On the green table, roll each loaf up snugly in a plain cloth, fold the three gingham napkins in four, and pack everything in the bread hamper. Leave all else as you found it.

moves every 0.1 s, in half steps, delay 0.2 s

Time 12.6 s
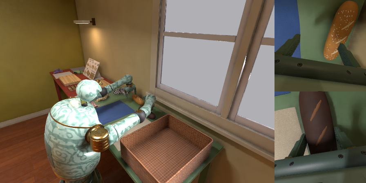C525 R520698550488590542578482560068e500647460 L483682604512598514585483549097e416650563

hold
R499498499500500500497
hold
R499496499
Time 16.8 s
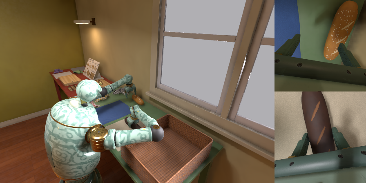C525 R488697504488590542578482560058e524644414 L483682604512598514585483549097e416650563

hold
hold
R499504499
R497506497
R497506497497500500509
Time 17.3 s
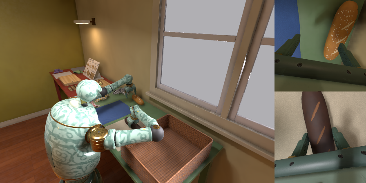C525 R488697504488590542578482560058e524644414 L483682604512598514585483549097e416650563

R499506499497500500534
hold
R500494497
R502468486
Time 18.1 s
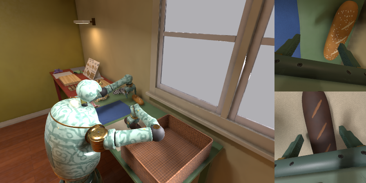C525 R488692501488590541578483560089e524641412 L483682604512598514585483549097e416650563

R564464483476504494497
R572476490476504494500
R571484494479502494497
R558492496486502495500
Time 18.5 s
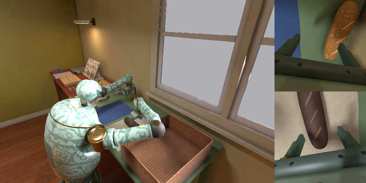C525 R498682495491595529579489560083e523632410 L483682604512598514585483549097e415650563

R540494498490502496497
R520498499
R506498500499500499497
hold
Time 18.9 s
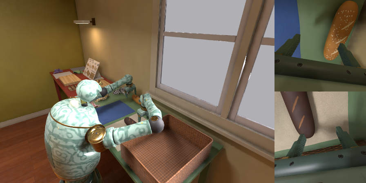C525 R510679494494598518580494560077e522627413 L483682604512598514585483549097e415650563

R499498499501500499497
hold
R500500500500500500493 L501498496499500499496
R507500501497500500500 L506498481497500500500
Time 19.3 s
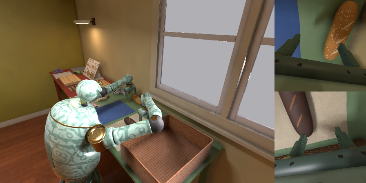C525 R511679494495598517579494560071e522627413 L483682604512598514585483549097e416650563

R516500504496500499497 L511500464496498502493
R524502506493500496500 L517500445496496502500
R529504507491500495496 L523502434496496502492
R531506507491500495500 L523502431493498502500
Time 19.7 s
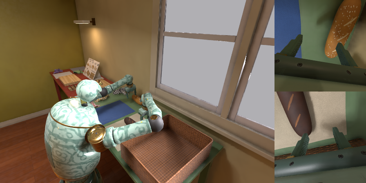C525 R513679495495599516579494560061e521627414 L485682600512599512585484550086e416650563

R531508507491500495496 L521502430493498502491
R531510507490500496500 L520504428493496502500
R530514506488500495496 L518506430492496503491
R529518507490500493500 L518508430492496503500
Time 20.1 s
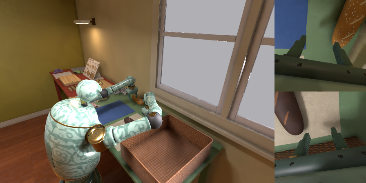C525 R520681497498600509579496561053e520625420 L489682585511599508584487553069e418653561

R527520506490500493495 L518508430490496502490
R529524504488500495500 L515510430490496502500
R527526503488500495496 L513514430492496503493
R523532502491500495500 L511528434492496503500
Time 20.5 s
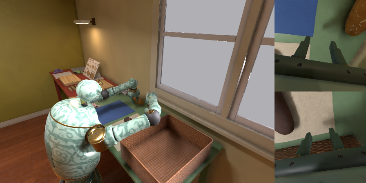C525 R526685498502600501579498561044e518626426 L494684570508600502582492556050e421654559

R520538502494500495496 L507540442492496503495
R516544501 L504550452494496503500
R513542501497500497500 L502554459494496503497
R508534500 L501546469
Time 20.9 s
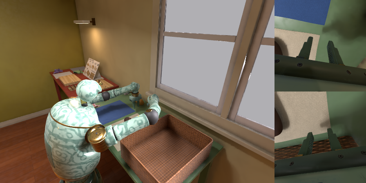C525 R532692499505600493579500561036e517629432 L496690556506600497581497559038e423658556

R504524498 L498530482499498501500
R501512499 L497514492
hold
hold
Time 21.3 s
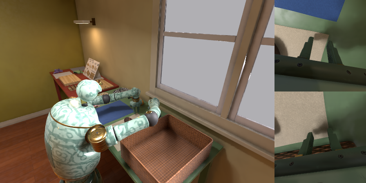C525 R534700499506599492579500561036e517633434 L496700549504600494579500561035e424664554

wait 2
L500500500
R499504499 L500506500
R499510499 L500510497
R499510499 L499510499
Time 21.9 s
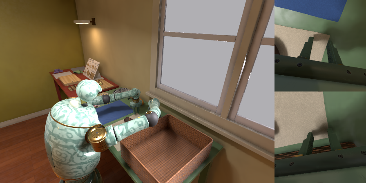C525 R534701499506599492579500561036e517634434 L496701549504600494579500561035e424664554

R499508499 L499506499
R499506499 L499504499
R501504499 L499504499
R501504499500500500497
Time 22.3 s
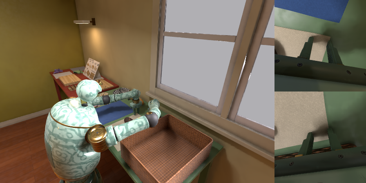C525 R534703499506599492579500561036e517635434 L496703549504600494579500561035e423665554

R499504499500500500496 L500500500
hold
R499504499499500499503
hold
